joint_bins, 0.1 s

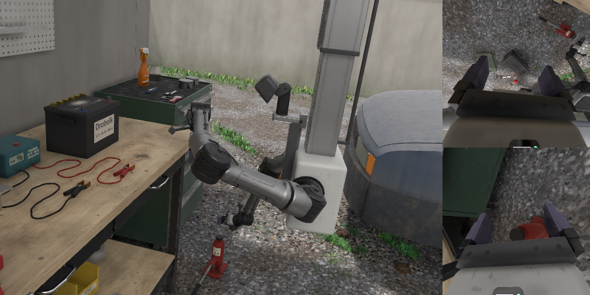R joints 33 58 -107 67 -25 -49 8, 360 -614 278, 62 -53 -58, -78 -46 -42, 94. L joints 114 24 -85 98 114 -101 78, 458 54 929, 0 0 -100, 0 -100 0, 94. Torso joints 24. Base. Camera 218 1566 1514, 9 -94 -33, -99 -13 10

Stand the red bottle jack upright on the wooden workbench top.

131 128 118 131 117 128 119 255 128 128 128 128 128 128 128 255 128 128 128 128
